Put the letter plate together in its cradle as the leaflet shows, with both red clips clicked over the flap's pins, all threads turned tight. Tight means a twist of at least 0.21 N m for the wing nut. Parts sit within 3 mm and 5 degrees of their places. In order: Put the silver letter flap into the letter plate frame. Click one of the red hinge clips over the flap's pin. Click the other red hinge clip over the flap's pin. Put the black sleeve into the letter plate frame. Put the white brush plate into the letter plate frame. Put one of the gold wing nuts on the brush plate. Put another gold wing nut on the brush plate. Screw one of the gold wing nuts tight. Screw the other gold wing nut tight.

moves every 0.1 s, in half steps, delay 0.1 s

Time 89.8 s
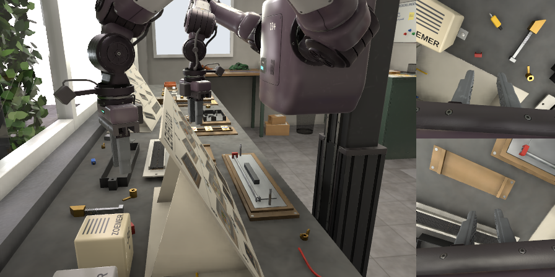C516 R490559492500600500556499417027e496466562 L458560395500600500449500586034e515463354

L511562491e489550488
L505538497e490526499
L499516502e493510502
hold
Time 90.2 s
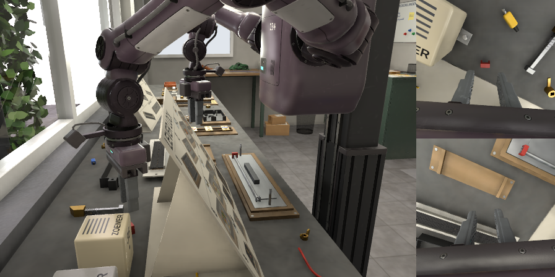C516 R490559491500600500556500417027e496466562 L461576392500600500449500586034e513475350

hold
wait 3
L502498499
hold
L502498499
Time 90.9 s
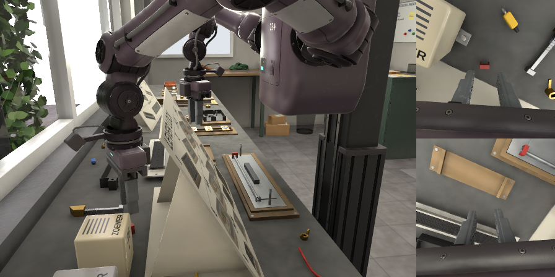C516 R490559492500600500556500417027e496466562 L461576392500600500449500586034e513475350

hold
hold
L502510501500498500500
L502524499500496500500
L502538499500494500500
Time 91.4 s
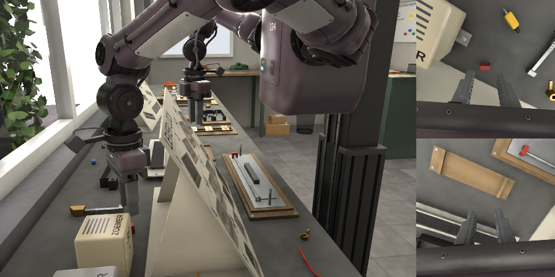C516 R490559492500600500556500417027e496466562 L461578392500600500448500586034e513475350

L501546498499492502500
L500538500
L502524501
L504510501
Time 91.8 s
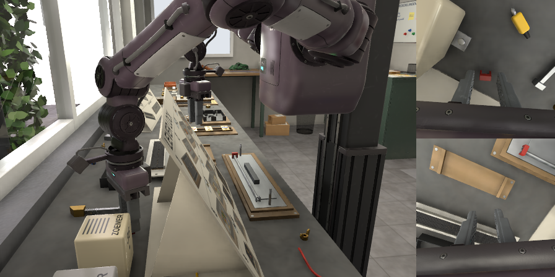C516 R490559492500600500556500417027e496466562 L460587392500600500445500583034e511480350

Le498510499
hold
L500500500500500500475
hold
